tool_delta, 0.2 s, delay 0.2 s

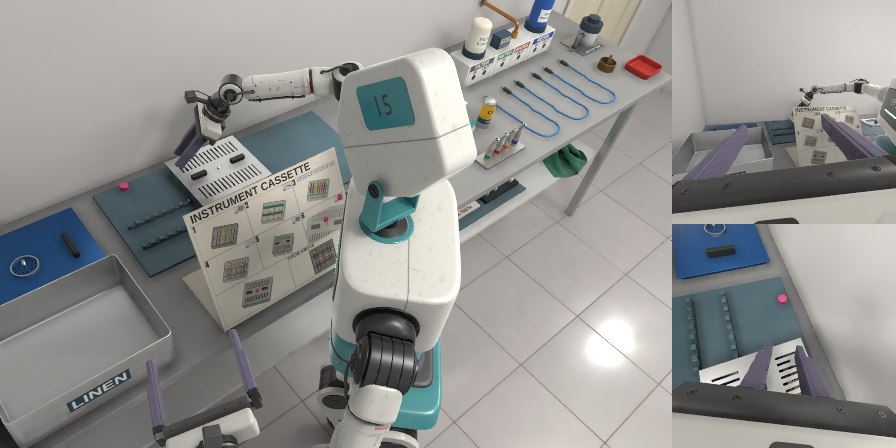R -301 1138 1258, -54 83 -13, -23 0 97, 39. L -134 896 516, -34 7 94, 91 -22 35, 128. Base. Camera 2093, 8 73 68, 99 -11 0

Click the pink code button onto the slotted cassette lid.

R571490547482509526500 L500500500
